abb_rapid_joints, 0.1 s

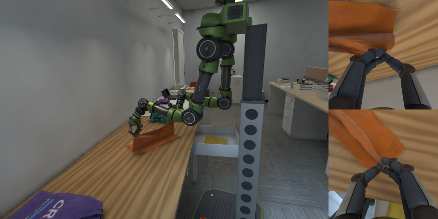R joints -2 -6 111 47 -98 66, 471 -100 908, 38 19 -91, 45 -89 0, 0, tips 0 -5 146, 12 4 147, -12 2 146. L joints -4 11 92 -33 -75 -106, 619 228 906, 25 -12 -96, 44 90 1, 0, tips 0 3 145, 12 -5 146, -12 -5 146. Torso joints 699. Base. Camera -142 1185 1411, 45 -85 -27, -89 -45 -6
T_ROB_R: MoveAbsJ [-2.5,-6.4,110.7,46.6,-98.0,65.8], vmax, fine, tool0;
T_ROB_R: g_MoveTo 0.0;
T_ROB_R: Set_thumb [0.0,-4.7,145.5];
T_ROB_R: Set_index [11.5,3.8,147.5];
T_ROB_R: Set_middle [-11.5,1.5,146.2];
T_ROB_L: MoveAbsJ [-3.8,10.9,92.3,-32.5,-74.6,-105.7], vmax, fine, tool0;
T_ROB_L: g_MoveTo 0.0;
T_ROB_L: Set_thumb [0.0,3.2,144.7];
T_ROB_L: Set_index [11.5,-5.3,145.7];
T_ROB_L: Set_middle [-11.5,-4.5,146.1];
Set_torso [698.6];
Set_base [0.0,0.0,0.0];

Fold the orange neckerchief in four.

T_ROB_R: MoveAbsJ [-4.8,-13.1,120.7,47.7,-94.8,69.1], vmax, fine, tool0;
T_ROB_R: Set_thumb [0.0,19.3,131.0];
T_ROB_R: Set_index [11.5,-16.0,136.0];
T_ROB_R: Set_middle [-11.5,-17.1,136.3];
T_ROB_L: MoveAbsJ [-1.4,4.7,104.2,-29.7,-75.4,-108.5], vmax, fine, tool0;
T_ROB_L: Set_thumb [0.0,-18.8,131.1];
T_ROB_L: Set_index [11.5,10.8,137.6];
T_ROB_L: Set_middle [-11.5,12.4,137.1];
Set_base [0.1,0.0,0.0];
